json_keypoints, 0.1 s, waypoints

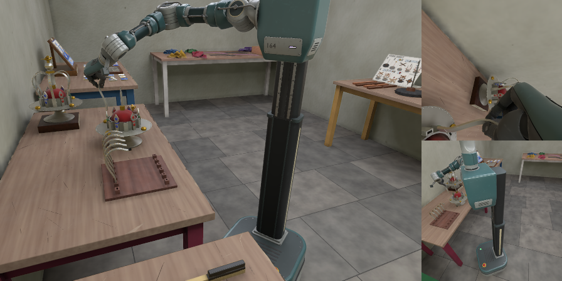R 365 -664 1034, -44 -35 -83, 55 -83 6, 0, tips 16 39 124, 16 54 126, 6 45 63, -10 43 55, -22 42 51. Base. Camera 1093 364 1308, -77 -49 -40, -55 84 3
{"arm": {"points": [417.7, -621.9, 1132.9, 359.6, -655.8, 1033.1, 370.6, -672.5, 1034.3], "thumb": [15.5, 38.8, 124.4], "index": [16.3, 53.8, 125.6], "middle": [6.4, 44.8, 63.3], "ring": [-10.1, 43.2, 55.5], "little": [-21.9, 41.6, 50.6]}, "base": [0.0, 0.0, 0.000]}

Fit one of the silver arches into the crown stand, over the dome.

{"arm": {"points": [399.5, -650.1, 1131.3, 340.1, -682.1, 1031.5, 350.8, -699.4, 1032.8], "thumb": [16.3, 49.8, 120.5], "index": [18.5, 44.1, 122.0], "middle": [6.4, 44.7, 63.1], "ring": [-10.2, 43.5, 55.3], "little": [-21.4, 41.6, 50.6]}, "base": [-0.2, -0.2, 0.000]}
